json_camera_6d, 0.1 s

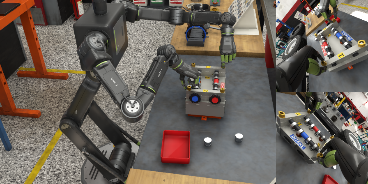R 239 -25 1511, 7 82 57, 100 -8 -1, 7, tips 15 31 124, 15 63 126, 6 43 74, -10 40 66, -21 39 60. L 431 -141 1649, 8 82 57, 15 -58 80, 9, tips 15 -29 125, 15 -64 126, 6 -44 74, -10 -40 66, -21 -39 60. Base. Camera 1026, -7 -82 -57
{"right": {"position": [0.239, -0.025, 1.511], "rotation": [-0.037, -0.565, 0.824, 0.997, -0.079, -0.009], "gripper": 0.007, "thumb": [0.015, 0.031, 0.124], "index": [0.015, 0.063, 0.126], "middle": [0.006, 0.043, 0.074], "ring": [-0.010, 0.040, 0.066], "little": [-0.021, 0.039, 0.060]}, "left": {"position": [0.431, -0.141, 1.649], "rotation": [-0.985, -0.026, 0.168, 0.152, -0.576, 0.803], "gripper": 0.009, "thumb": [0.015, -0.029, 0.125], "index": [0.015, -0.064, 0.126], "middle": [0.006, -0.044, 0.074], "ring": [-0.010, -0.040, 0.066], "little": [-0.021, -0.039, 0.060]}, "base": [0.000, 0.000, 0.000]}

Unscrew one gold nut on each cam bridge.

{"right": {"position": [0.240, -0.025, 1.512], "rotation": [0.224, -0.560, 0.797, 0.972, 0.070, -0.224], "gripper": 0.000, "thumb": [0.017, 0.052, 0.117], "index": [0.019, 0.042, 0.118], "middle": [0.006, 0.043, 0.072], "ring": [-0.010, 0.040, 0.064], "little": [-0.021, 0.039, 0.058]}, "left": {"position": [0.432, -0.141, 1.649], "rotation": [-0.910, -0.179, 0.375, 0.408, -0.548, 0.730], "gripper": 0.005, "thumb": [0.015, -0.034, 0.123], "index": [0.016, -0.057, 0.124], "middle": [0.006, -0.044, 0.074], "ring": [-0.010, -0.041, 0.065], "little": [-0.021, -0.039, 0.059]}, "base": [0.000, 0.000, 0.000]}
